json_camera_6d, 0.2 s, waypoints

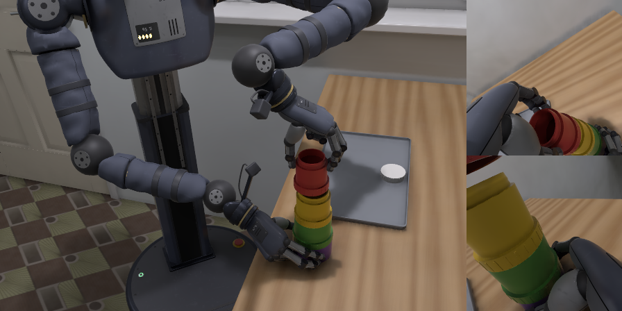R 166 191 1028, 87 28 40, 18 56 -81, 74, tips 15 1 125, 23 90 126, 6 91 125, -10 43 56, -22 42 51. L 152 13 903, 8 80 59, -99 0 15, 53, tips 15 -9 124, 24 -77 125, 6 -77 125, -10 -43 56, -22 -42 51. Base. Camera 792, -8 -81 -59
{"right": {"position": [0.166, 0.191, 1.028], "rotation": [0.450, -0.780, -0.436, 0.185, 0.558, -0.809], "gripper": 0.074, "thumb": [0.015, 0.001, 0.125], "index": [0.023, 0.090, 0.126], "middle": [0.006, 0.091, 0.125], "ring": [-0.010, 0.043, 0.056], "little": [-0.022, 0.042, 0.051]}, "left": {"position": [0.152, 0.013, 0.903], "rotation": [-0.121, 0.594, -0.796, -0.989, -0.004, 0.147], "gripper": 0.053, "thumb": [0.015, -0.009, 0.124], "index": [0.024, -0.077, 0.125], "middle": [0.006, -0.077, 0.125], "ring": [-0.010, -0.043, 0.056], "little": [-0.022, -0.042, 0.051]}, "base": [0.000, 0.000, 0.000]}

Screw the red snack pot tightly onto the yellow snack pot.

{"right": {"position": [0.166, 0.191, 1.029], "rotation": [0.450, -0.779, -0.437, 0.185, 0.560, -0.808], "gripper": 0.060, "thumb": [0.016, 0.032, 0.123], "index": [0.022, 0.075, 0.126], "middle": [0.006, 0.076, 0.124], "ring": [-0.010, 0.043, 0.056], "little": [-0.021, 0.041, 0.052]}, "left": {"position": [0.154, 0.016, 0.904], "rotation": [-0.121, 0.587, -0.800, -0.989, -0.007, 0.145], "gripper": 0.038, "thumb": [0.017, -0.035, 0.120], "index": [0.023, -0.066, 0.123], "middle": [0.006, -0.064, 0.122], "ring": [-0.010, -0.043, 0.057], "little": [-0.021, -0.041, 0.051]}, "base": [0.000, 0.000, 0.000]}
